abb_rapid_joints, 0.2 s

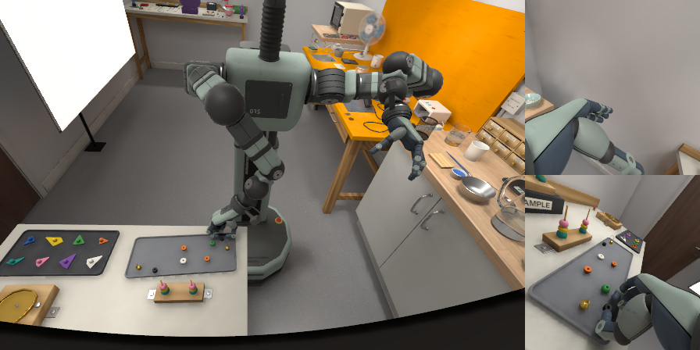R joints 107 -14 38 101 73 -6 114, 438 -133 13, 29 -1 -96, -4 -100 0, 10, tips 14 23 90, 14 55 91, 6 37 62, -8 34 55. L joints 135 80 85 144 76 19 43, 457 261 351, 60 -61 -52, -68 -73 8, 81, tips 13 10 103, 18 -89 104, 3 -89 105, -11 -90 102. Torso joints 774. Base. Camera 861 -95 682, -72 11 -68, 7 99 9
T_ROB_R: MoveAbsJ [106.9,-14.2,37.7,101.1,72.5,-6.3,114.1], vmax, fine, tool0;
T_ROB_R: g_MoveTo 10.4;
T_ROB_R: Set_thumb [14.3,23.1,90.0];
T_ROB_R: Set_index [14.5,55.4,91.0];
T_ROB_R: Set_middle [5.6,36.8,61.9];
T_ROB_R: Set_ring [-8.4,33.5,55.0];
T_ROB_L: MoveAbsJ [134.9,80.1,85.0,143.6,76.1,18.7,43.0], vmax, fine, tool0;
T_ROB_L: g_MoveTo 80.6;
T_ROB_L: Set_thumb [12.6,10.3,103.3];
T_ROB_L: Set_index [17.7,-89.0,104.3];
T_ROB_L: Set_middle [3.4,-89.5,105.3];
T_ROB_L: Set_ring [-10.6,-90.1,102.1];
Set_torso [774.2];
Set_base [0.0,0.0,0.0];

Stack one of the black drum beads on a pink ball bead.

T_ROB_R: MoveAbsJ [105.3,-14.7,36.9,100.0,72.1,-5.5,114.4], vmax, fine, tool0;
T_ROB_R: g_MoveTo 7.1;
T_ROB_R: Set_thumb [14.3,24.7,89.6];
T_ROB_R: Set_index [14.4,53.9,90.5];
T_ROB_R: Set_middle [5.6,37.2,61.1];
T_ROB_R: Set_ring [-8.4,33.8,54.2];
T_ROB_L: MoveAbsJ [134.9,80.2,85.0,143.6,76.1,18.7,43.0], vmax, fine, tool0;
Set_base [-0.1,0.0,0.0];
